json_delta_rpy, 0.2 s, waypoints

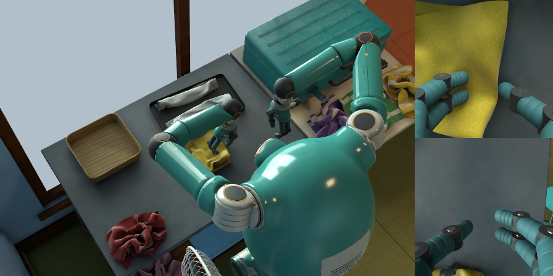R 314 -160 888, -3 0 -100, -100 2 3, 24, tips 0 -21 145, 12 21 147, -12 20 147. L 395 21 799, 1 10 -99, -2 -99 -10, 33, tips 0 25 145, 12 -25 146, -12 -25 146. Base. Camera -393 620 2466, 43 -29 -85, -53 -85 2

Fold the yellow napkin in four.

{"right": {"position": {"x": 0.1, "y": 0.0, "z": 0.0}, "rotation": {"roll": -0.1, "pitch": 0.0, "yaw": -0.1}, "thumb": {"thumb_x": 0.0, "thumb_y": 0.2, "thumb_z": 0.0}, "index": {"index_x": 0.0, "index_y": 0.6, "index_z": 0.0}, "middle": {"middle_x": 0.0, "middle_y": -0.3, "middle_z": -0.1}}, "left": {"position": {"x": 0.0, "y": 0.7, "z": -1.6}, "rotation": {"roll": 0.2, "pitch": 0.0, "yaw": 0.0}, "grip": 0.21, "thumb": {"thumb_x": 0.0, "thumb_y": -4.0, "thumb_z": 0.0}, "index": {"index_x": 0.0, "index_y": 4.0, "index_z": 0.0}, "middle": {"middle_x": 0.0, "middle_y": 4.0, "middle_z": 0.0}}, "base": {"forward": -0.1, "left": 0.0, "turn_left": 0.0}}
